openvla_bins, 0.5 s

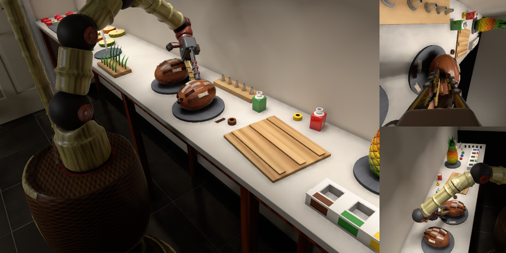R 27 -199 1300, 23 90 -38, 23 -43 -87, 18. Base. Camera 1510, -11 -83 -55

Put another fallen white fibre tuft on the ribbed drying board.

124 119 131 131 127 128 35 128 128 128
